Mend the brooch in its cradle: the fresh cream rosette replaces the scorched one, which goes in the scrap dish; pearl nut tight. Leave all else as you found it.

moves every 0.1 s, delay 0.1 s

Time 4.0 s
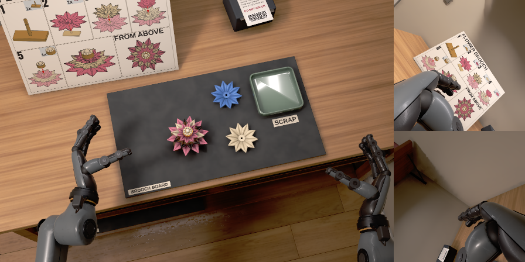C571 R586762325438499579578509562096t517487622i529606624m506607625r482607621e617684250 L451779342570499572571486431096t517513622i529394624m506393625r482393621e420784205

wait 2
Lr501511502
Lr504542495
Lr505563468
Lr504553450
Lr501526455
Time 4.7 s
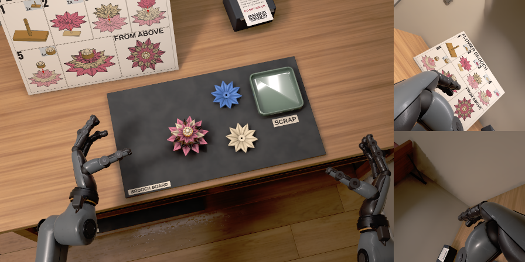C571 R586762325438499579578509562096t517487622i529606624m506607625r482607621e617684250 L451779342570499572571486431096t517513622i529394624m506393625r486435615e420784205

hold
hold
Lr500499495
Rm500498500
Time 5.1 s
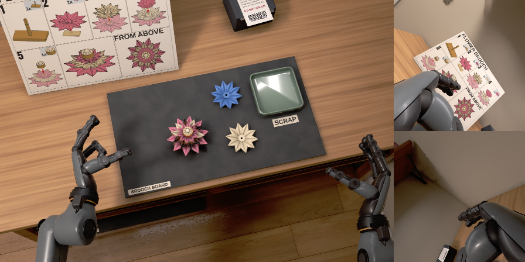C571 R586762325438499579578509562096t517487622i529606624m506607625r482607621e617684250 L451779342570499572571486431096t517513622i529394624m506393625r487461570e420784205

Rm500481499r501490501
Rm500456486r504458495
Ri500499500m500444464r505437468
Rm500457457r504447448
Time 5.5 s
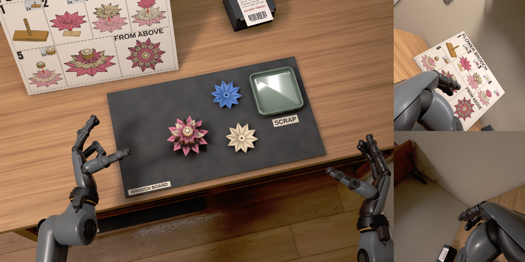C571 R586762325438499579578509562092t517487622i529606624m506586623r483592622e617684250 L451779342570499572571486431096t517513622i529394624m506393625r487460567e420784205

Rm500480468r501475453
hold
Rm500498493r500500492
Rm500500495r500500497
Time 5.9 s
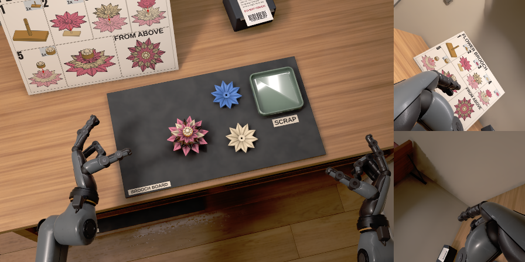C571 R586762325438499579578509562071t517487622i529605624m506544580r487540570e617684250 L451779342570499572571486431096t517513622i529394624m506393625r487460567e420784205

hold
R500499501500501503500
R499498503501501508500
R498498506502502512500
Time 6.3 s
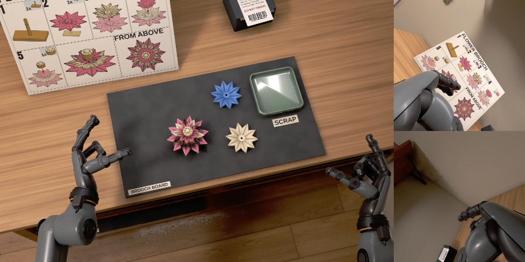C571 R586762325439498579578510561071t517487622i529605624m506544575r487540567e617684250 L451779342570499572571486431096t517513622i529394624m506393625r487460567e420784205

R499497508502503516500
R499496509502504522500
R499495511503505527500
R500495512504506531500
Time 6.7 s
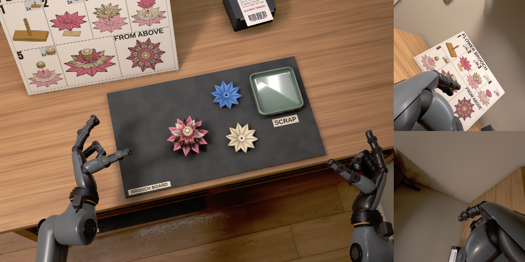C571 R586760328445480581576528559071t517487622i529605624m506544575r487540567e619689249 L451779342570499572571486431096t517513622i529394624m506393625r487460567e420784205

R501496512504506534500
R501497513505506539500
R502497514506507543500
R503499514507507546500
